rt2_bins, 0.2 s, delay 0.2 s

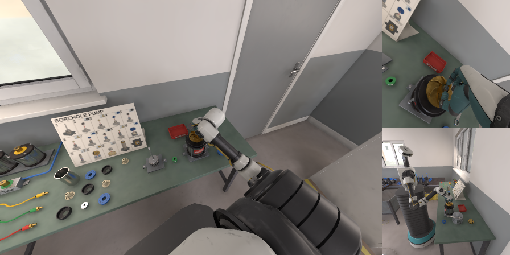R 439 -361 171, 1 1 -100, 98 -18 0, 9, tips 18 31 106, 17 66 108, 7 43 69, -9 40 60, -21 39 55. Base. Head -35 45. Camera 60 -52 716, 57 -40 -71, -57 -82 0

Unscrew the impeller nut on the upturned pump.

0 127 129 128 128 128 57 249 128 130 128 128 126 128 128 128 128 128 128 129 128 128 129 128 128 128 128 128
